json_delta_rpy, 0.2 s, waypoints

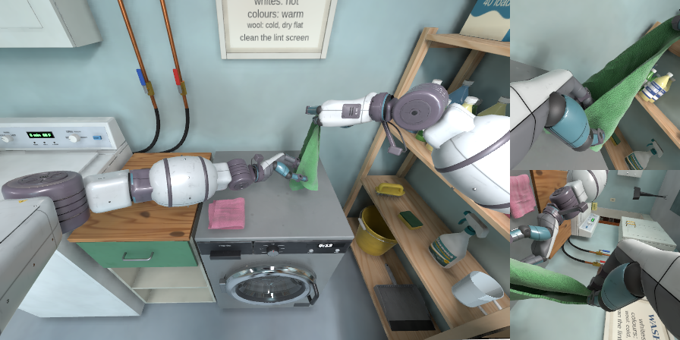R 737 -201 1247, 90 12 -43, -9 99 8, 0, tips 20 48 154, 30 66 156, 6 68 153. L 715 -179 1030, -20 -92 -34, -98 22 0, 23, tips 22 -36 153, 30 -79 155, 6 -80 154. Base. Head 0 40. Camera 160 0 1517, 76 0 -64, 0 -100 0

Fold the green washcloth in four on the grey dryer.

{"right": {"position": {"x": 0.0, "y": 0.0, "z": 0.1}, "thumb": {"thumb_x": 2.5, "thumb_y": 16.6, "thumb_z": -5.2}, "index": {"index_x": -0.7, "index_y": -14.6, "index_z": -5.1}, "middle": {"middle_x": 0.0, "middle_y": -0.3, "middle_z": -0.2}}, "left": {"position": {"x": 2.0, "y": 0.0, "z": 0.0}, "grip": 0.12, "thumb": {"thumb_x": 0.0, "thumb_y": -5.0, "thumb_z": 0.0}, "index": {"index_x": 0.0, "index_y": 6.0, "index_z": 0.0}, "middle": {"middle_x": 0.0, "middle_y": 5.0, "middle_z": 0.0}}}
